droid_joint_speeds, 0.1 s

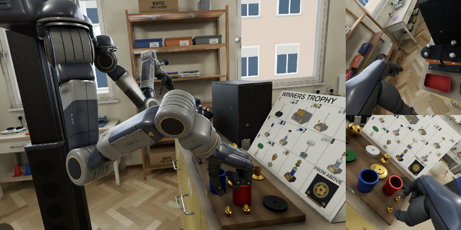R joints 62 17 -24 99 38 -87 -40, 442 -375 94, 4 8 -100, 98 19 6, 16, tips 15 25 125, 16 68 126, 6 43 74, -10 40 66, -21 39 60. L joints 8 40 34 123 -24 -116 -17, 375 428 261, 0 0 -100, -72 -69 0, 96, tips 15 12 123, 21 -106 124, 4 -106 125, -13 -107 122, -28 -104 102. Torso joints 709. Base. Camera 287 -770 361, 9 98 -20, 99 -11 -7

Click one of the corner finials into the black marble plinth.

[0.01, -0.08, 0.01, -0.16, -0.02, 0.16, -0.20, 0.84, 0.000, 0.000, 0.000, 0.000, 0.000, 0.000, 0.000, 0.000, 0.000, 0.000, 0.000, 0.000, 0.000, 0.000, 0.000, 0.00, 0.00, 0.00, 0.00, 0.00, 0.00, 0.00, 0.00, 0.000, 0.000, 0.000, 0.000, 0.000, 0.000, 0.000, 0.000, 0.000, 0.000, 0.000, 0.000, 0.000, 0.000, 0.000, 0.000, 0.000, 0.000, 0.00]
